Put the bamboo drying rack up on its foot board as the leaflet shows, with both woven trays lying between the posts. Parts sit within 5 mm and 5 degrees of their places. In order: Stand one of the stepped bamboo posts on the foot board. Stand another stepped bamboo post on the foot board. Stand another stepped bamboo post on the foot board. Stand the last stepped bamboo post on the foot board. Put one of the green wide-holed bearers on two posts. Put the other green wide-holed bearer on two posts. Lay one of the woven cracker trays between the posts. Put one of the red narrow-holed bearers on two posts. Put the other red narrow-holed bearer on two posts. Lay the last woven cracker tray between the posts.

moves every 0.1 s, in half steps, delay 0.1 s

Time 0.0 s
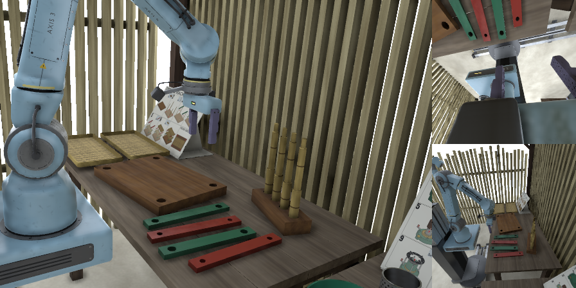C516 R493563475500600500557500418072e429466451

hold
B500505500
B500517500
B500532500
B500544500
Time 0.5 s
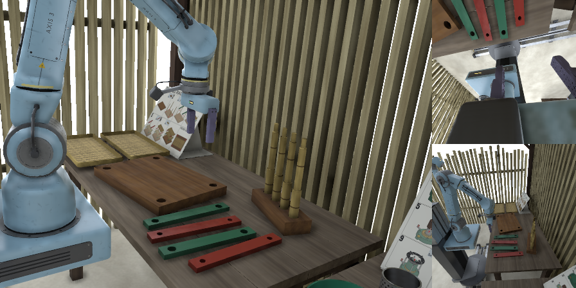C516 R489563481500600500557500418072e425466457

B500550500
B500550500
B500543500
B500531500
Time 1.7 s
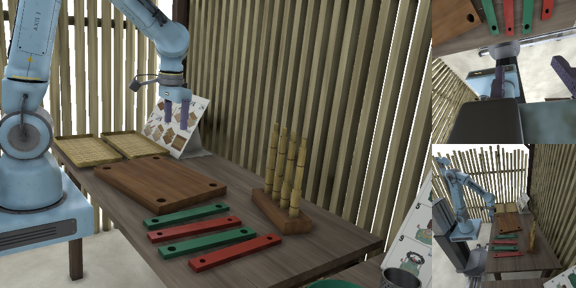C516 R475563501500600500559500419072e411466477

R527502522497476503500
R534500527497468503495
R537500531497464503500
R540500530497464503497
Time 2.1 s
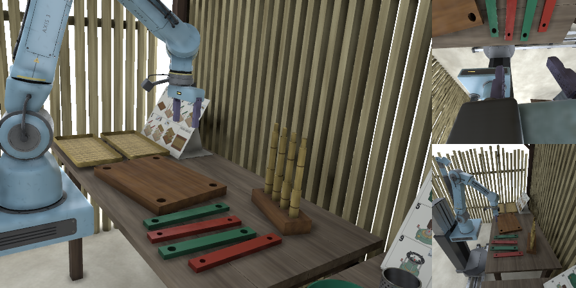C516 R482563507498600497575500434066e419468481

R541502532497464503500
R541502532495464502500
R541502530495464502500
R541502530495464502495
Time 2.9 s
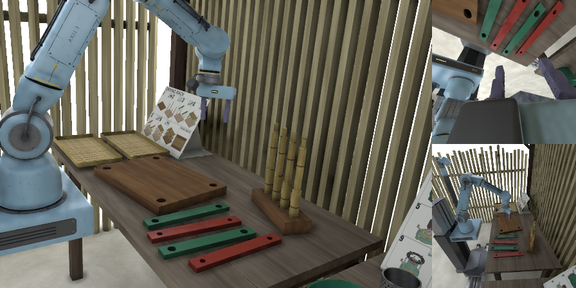C516 R500564521498599488599500484055e437476490

R541500530496462500500
R543500531496464500495
R543502533494464498500
R541502532494464498500
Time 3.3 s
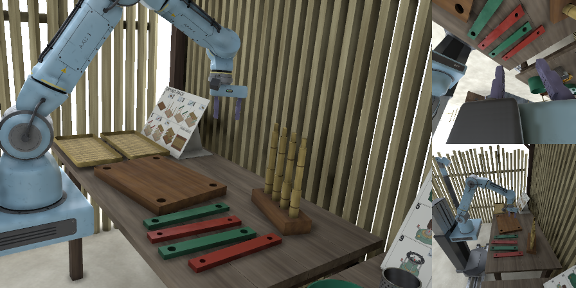C516 R509564528502599484599500512050e445481494

R541500530494464498497
R543500531496464498495
R543502533496464498500
R541502530494464498497
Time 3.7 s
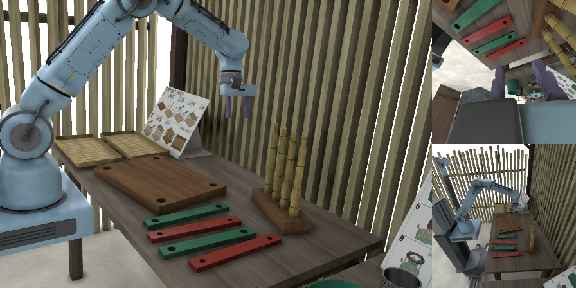C516 R519564535508598482592500539045e452487499

R543500533495462496500
R543500533495464496497
R543502531495464496500
R543502533497464497500
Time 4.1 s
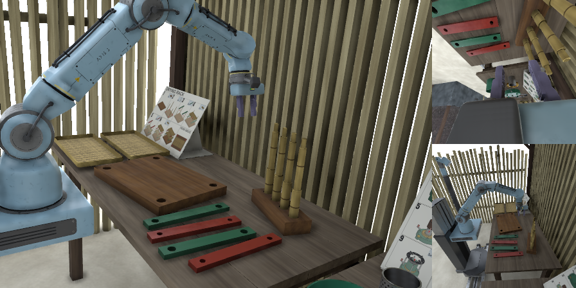C516 R528564542516597481577500563039e457493503

R543502533497464497500
R543502533498464495496
R543504533498464495500
R543504533498464495500
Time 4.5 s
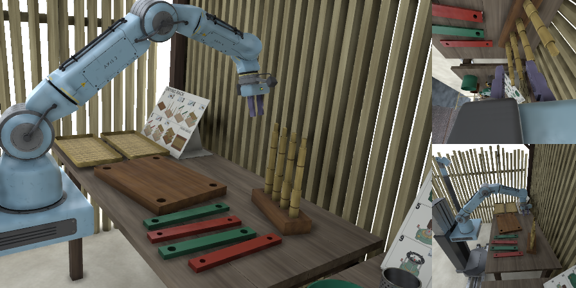C516 R538565549523596484557500582035e463500507

R543508533498464495500
R543510533498464495500
R541510532498464495500
R538510529499466493500
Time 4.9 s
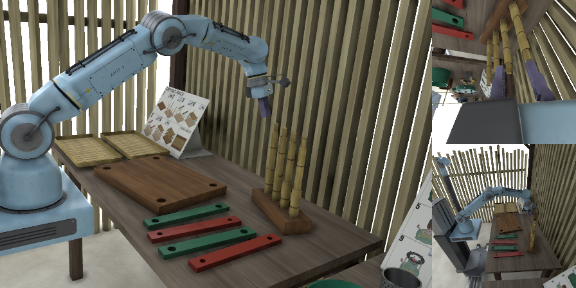C516 R548567557531595490529500596035e468508511

R531508524500472496500
R522506516500482496500
R511504509501492498500
hold
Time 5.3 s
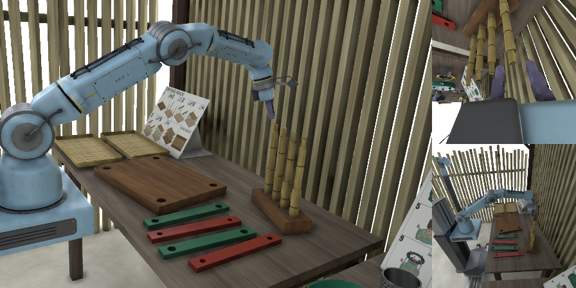C516 R552568560534594494518500598035e471513512

R500500500500500500500
hold
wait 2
R504518500
R507536499
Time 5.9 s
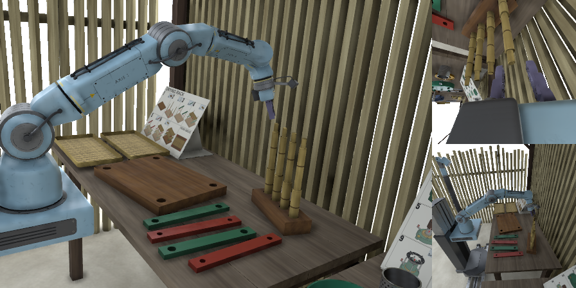C516 R552568560534594494518500598035e471513512

R512550498
R513552499498498499500
R513550499
R512546498500500500500
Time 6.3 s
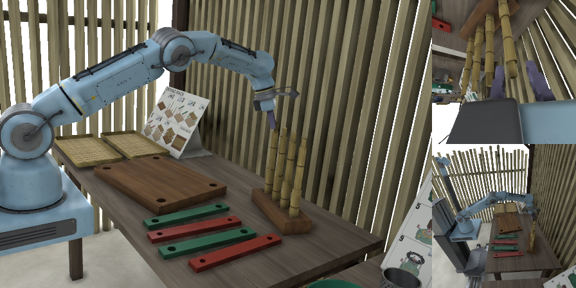C516 R554579560534594493517501599035e474519513

R510534498
R507526499
R504514500
hold
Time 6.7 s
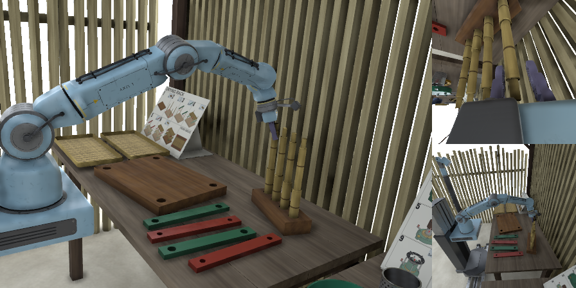C516 R556586559534594494517501598035e476522513

hold
R500500500500500500465
R500500500
hold
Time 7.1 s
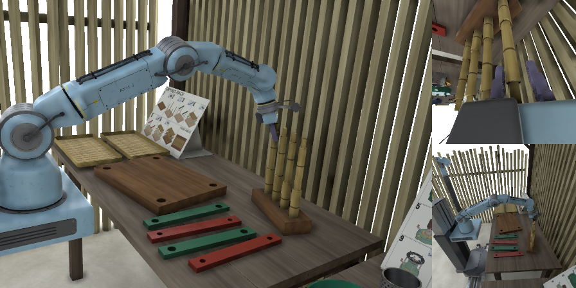C516 R556586559534594494517501598028e476522513

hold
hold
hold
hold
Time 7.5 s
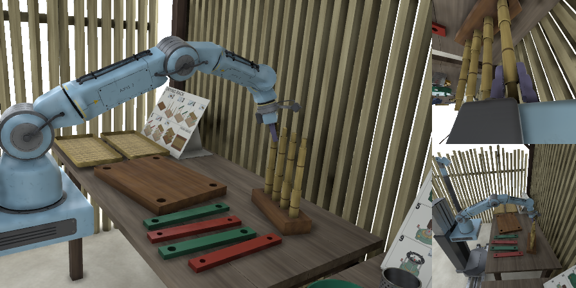C516 R556586559534594494517500598020e476522513

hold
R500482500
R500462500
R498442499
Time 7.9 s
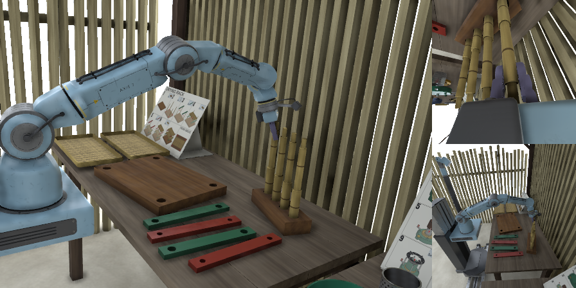C516 R556581559534594494517500598021e475521513

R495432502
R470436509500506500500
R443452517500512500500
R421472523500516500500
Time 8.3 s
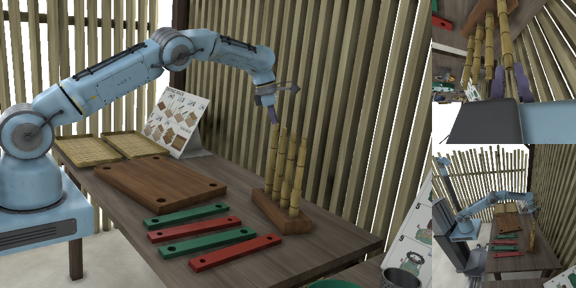C516 R550569561534594492522500598005e470513514

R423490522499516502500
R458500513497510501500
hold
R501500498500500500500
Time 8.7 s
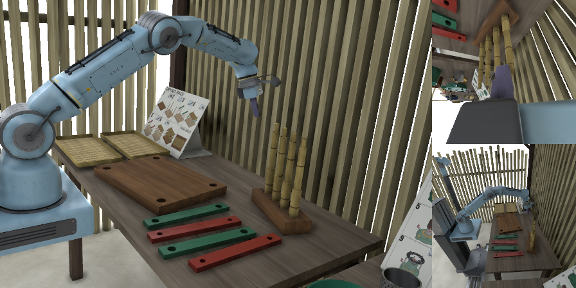C516 R540568564533594489529501596000e464506515

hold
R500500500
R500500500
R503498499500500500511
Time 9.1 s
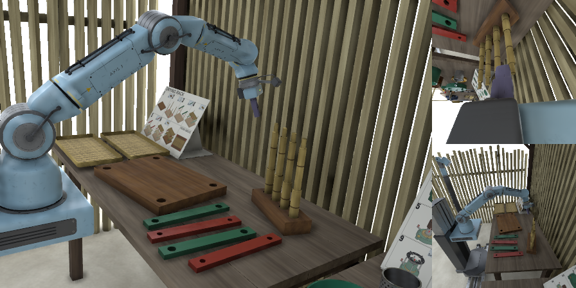C516 R540568564533594489529501596000e464506515

R513494495500496500500
R531494489500492500531
R544492482500488500500
R549496481500486500512
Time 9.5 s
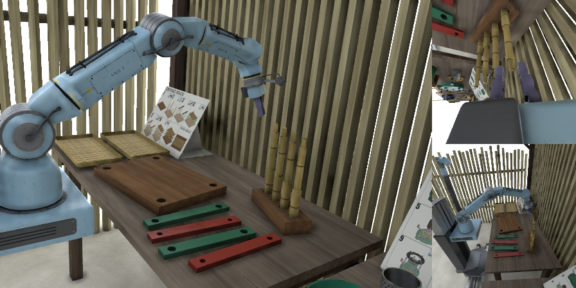C516 R547566561534594492522501598033e467509514

R538508486500488500500
R524516490500492500500
R510512498
hold
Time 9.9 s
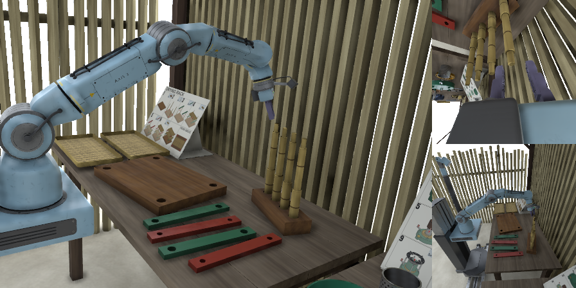C516 R551569560534594493517501598034e470513512

hold
hold
R505516498
R510532498
R512546496
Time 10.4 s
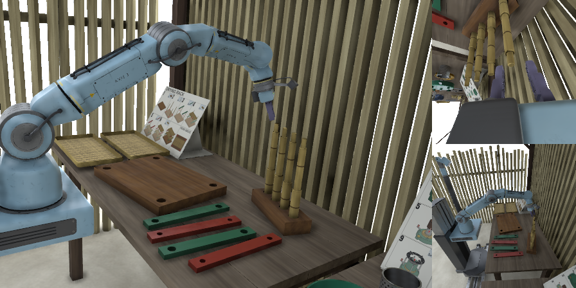C516 R552571560534594493517501598034e471514513

R512550496
R514548497
R513544499
R509532499
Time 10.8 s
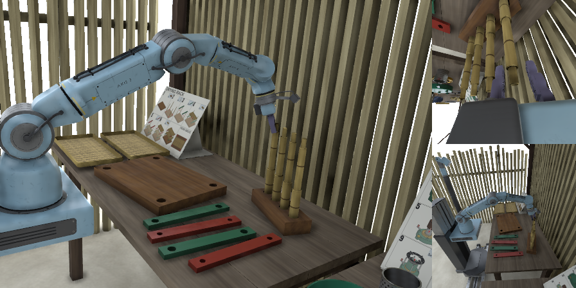C516 R555581559534594493517501598034e474519513

R507526499
R504514500
hold
hold
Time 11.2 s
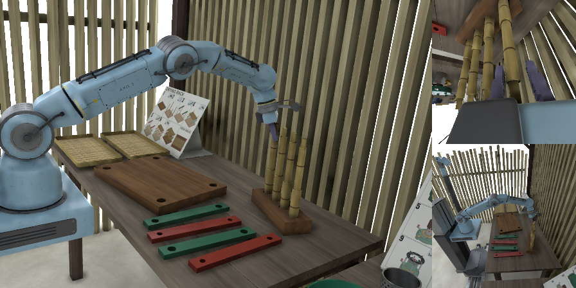C516 R556586559534594493517501598034e475521513

R500500500502498501466
hold
R501500498500500500500
hold
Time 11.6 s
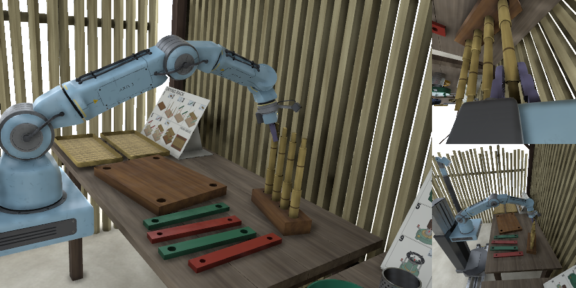C516 R556586559534594494517500599020e475521513

R500500500
hold
hold
hold
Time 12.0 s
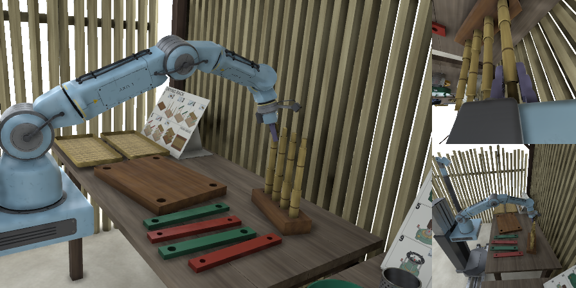C516 R556586559534594494517500599019e475521513

R498482499
R498462499
R498440499
R496430500
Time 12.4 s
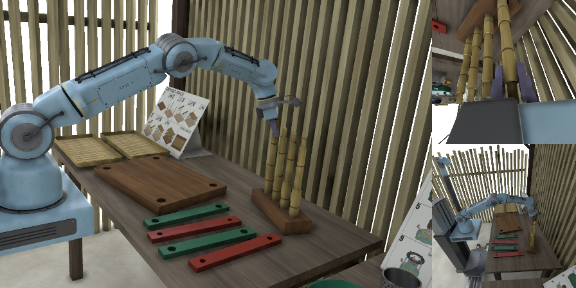C516 R556579559534594494517500599019e474519513

R470434509500506500500
R442452519500512500500
R420472525498516499500
R409492527498520499500
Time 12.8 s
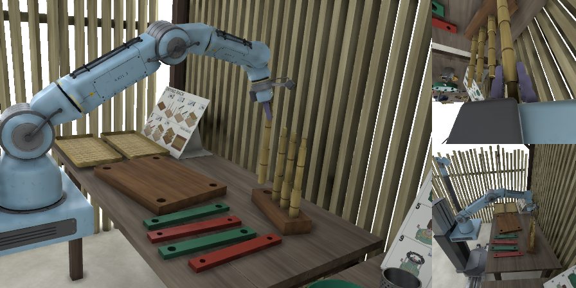C516 R545568562534594491524500597019e466509514

R403500529500520500500
R403500531500520500500
R403500531499522502500
R403502531499520502500
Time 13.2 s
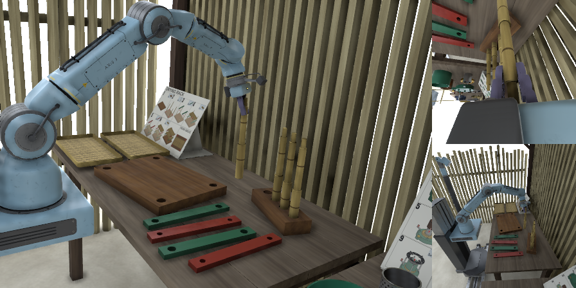C516 R524568569532594486539500592019e455499517

R410514528500518500500
R426528521500516500500
R455538514499510502500
R482538506
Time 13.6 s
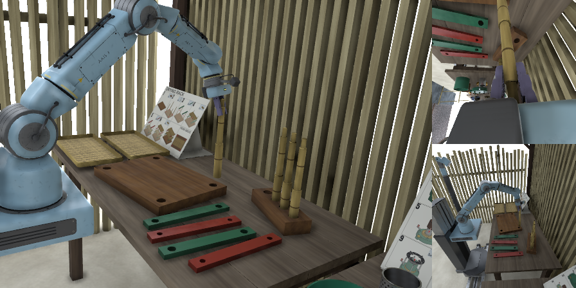C516 R508573574530594482549501587019e448496521

R497524501
R499508502500500500500
hold
hold
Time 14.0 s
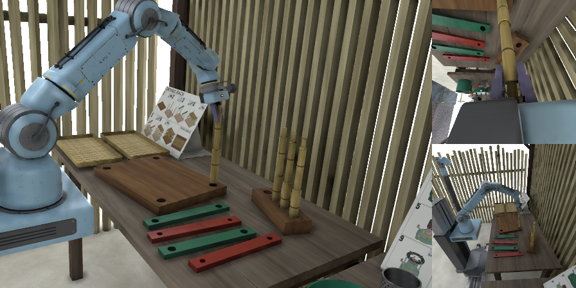C516 R508576574530594482550501587019e448497522

hold
R501504498
R500508500
R500516500
R500522500
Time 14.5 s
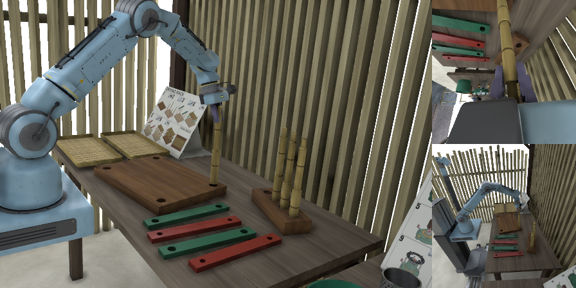C516 R508579574530594482550501587019e449497522

R500526500
R500526500
R500528500
R500524500
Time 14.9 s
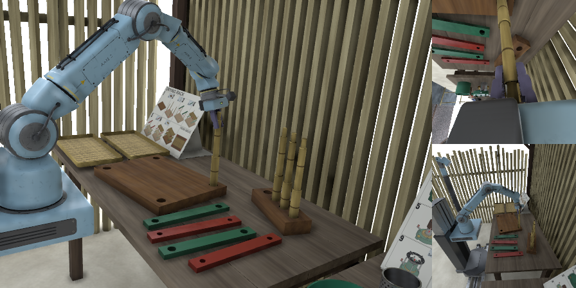C516 R508584574530594482550501587019e450499524

R500514500
hold
hold
R500504500500500500515
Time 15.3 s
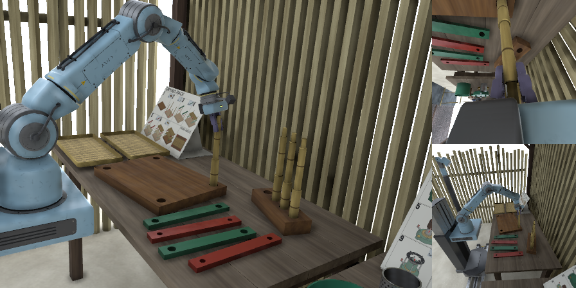C516 R508586574530594482550501587019e450500524

hold
hold
hold
hold
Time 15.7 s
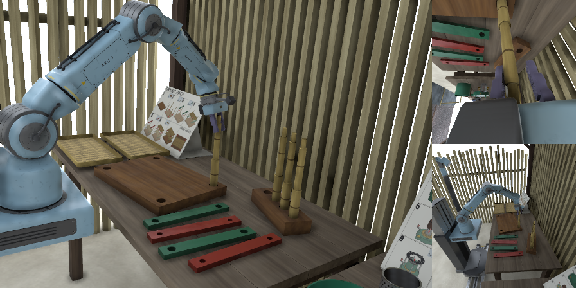C516 R508586574530594482550501587035e450500524

hold
R496480498
R493460497
R487432501
R490418504
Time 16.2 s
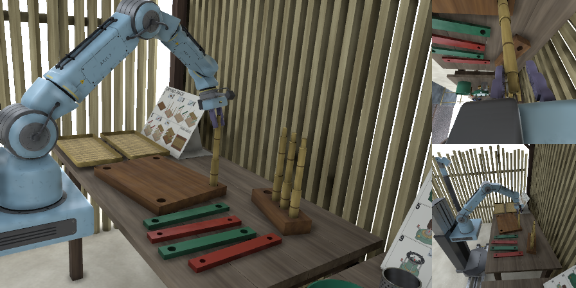C516 R506578574530594482550501587035e447496522

R519426491500494500500
R554448469500490500500
R579472455500488500500
R587488452500488500500
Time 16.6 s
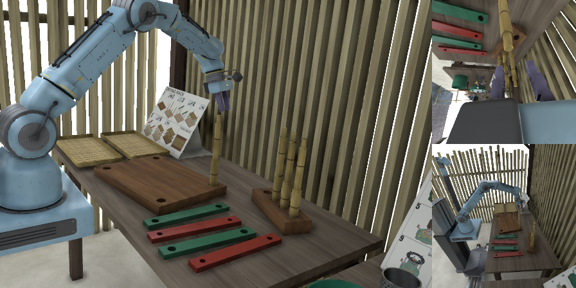C516 R518565567531594485543500590035e449494517

R591498449500488500500e551522467
R594498446500486500500e553524466
R593498448500486500500
R590498451500486500500
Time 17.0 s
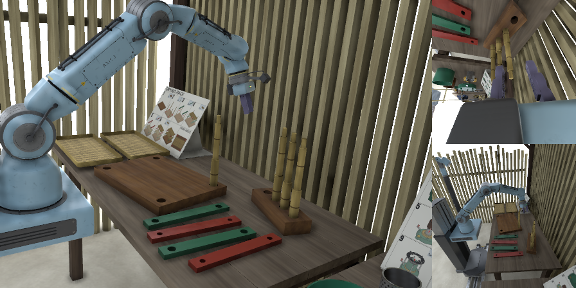C516 R538565556532594488533501594035e460499510

R587506452500486500500
R582512454501488498500
R565516464501490498500
R542516477500494500500
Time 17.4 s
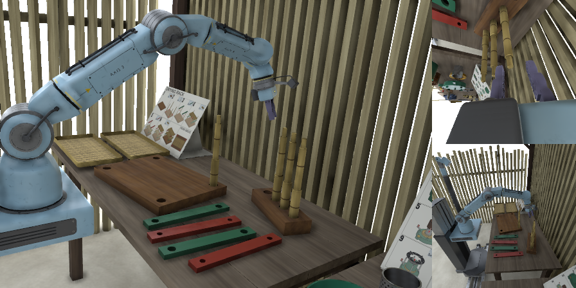C516 R553567548533594491526501597035e470507506

R520508489
hold
R500500500
hold
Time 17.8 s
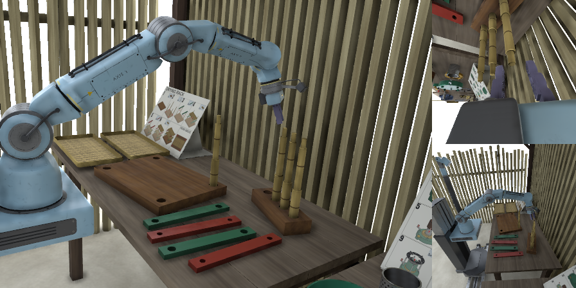C516 R556568546533594491525501597035e472509505

hold
hold
R504516500500498500500
R509532499
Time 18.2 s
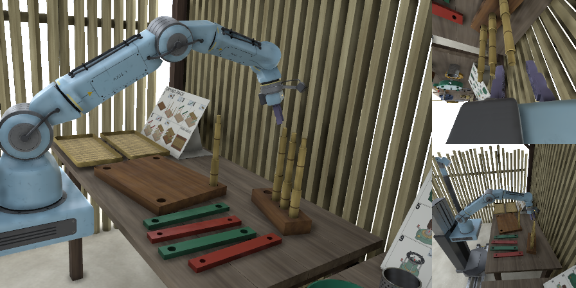C516 R556570546533594491524501597035e472510505

R512546498
R513550499501500498500
R514550497
R512544496
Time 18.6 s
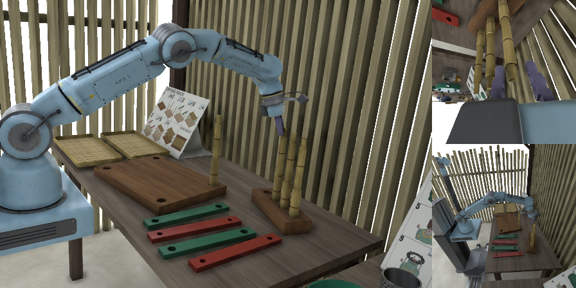C516 R559580546534594491524501597035e475515506

R510532498
R507526499
hold
R501504498
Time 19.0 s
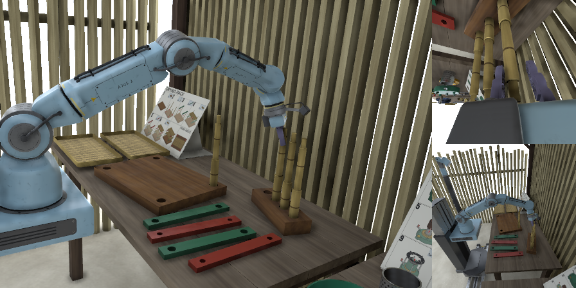C516 R560586545534594491524500597035e477518506

R500500500500500500466
R500500500
hold
hold
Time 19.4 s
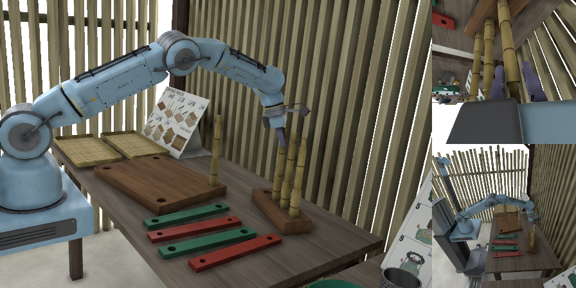C516 R560586545534594491524500597021e477518506

hold
hold
hold
hold
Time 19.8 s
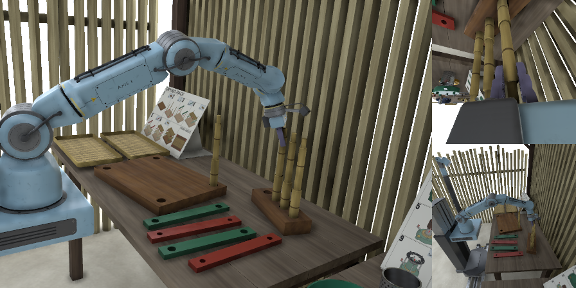C516 R560586545534594491524500597020e477518506

R500480500
R500458500
R498438499
R493430501
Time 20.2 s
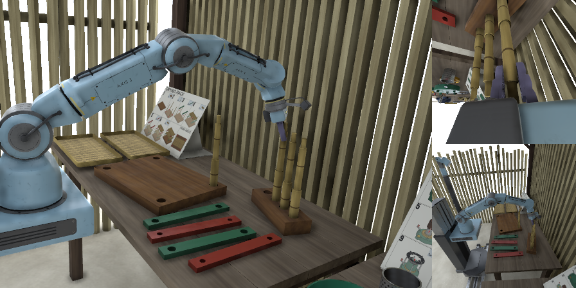C516 R560578545534594491524500597020e475515506

R465438511500506500500
R433454524500514500500
R411476532500518500500
R403494531500520500500
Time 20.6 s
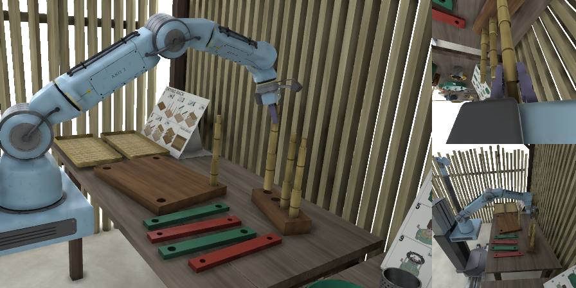C516 R548568550533594489532500595020e466504507

R401500530499520502500
R395498532499520502500
R394500525500522500500
R392500513500522500500
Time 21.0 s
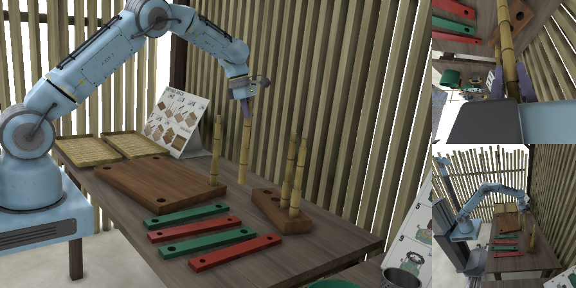C516 R526568556531594484547500588020e454494510

R393498501499522502500
R395498491499522502500
R396500480500522500500
R398500468500522500500
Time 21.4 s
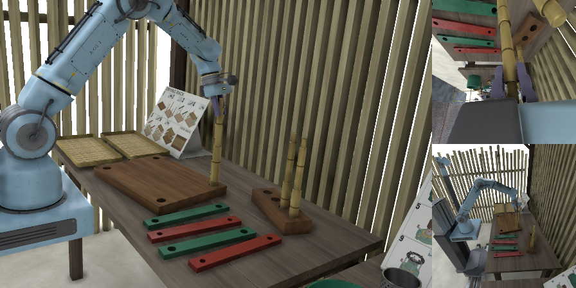C516 R502568554528594479561500579020e440484509

R401500456499522502500
R404500449499522502500
R408498446500520500500
R410502445500520500500
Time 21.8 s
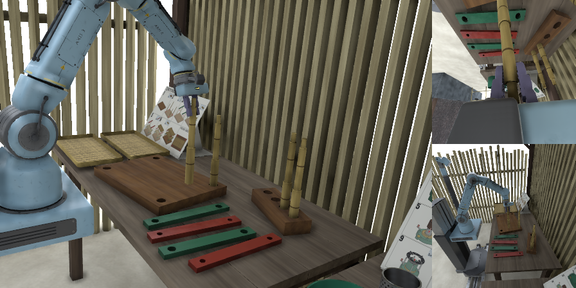C516 R479568543524594475574499567020e427475502

R416512447499520502500
R426526454499516502500
R453536472499510502500
R481540488
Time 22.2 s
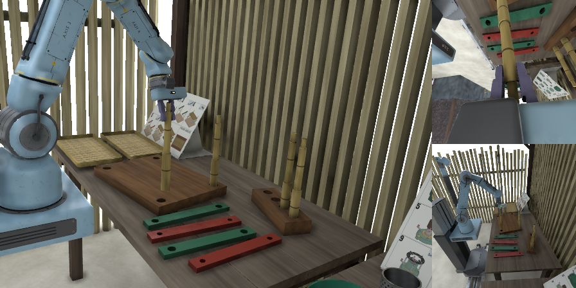C516 R465574534520594472581500559020e420471497

R496526498
R500508500
hold
hold
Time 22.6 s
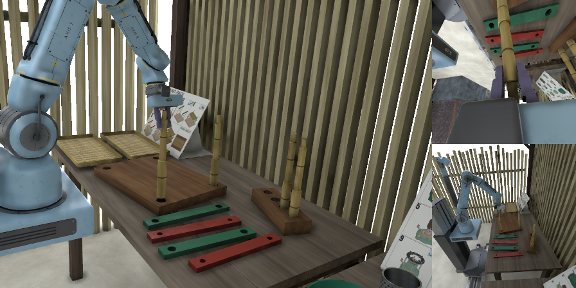C516 R465576534520594472581500559020e421472499

hold
hold
R499502502
R500508504499502497500
R501516503
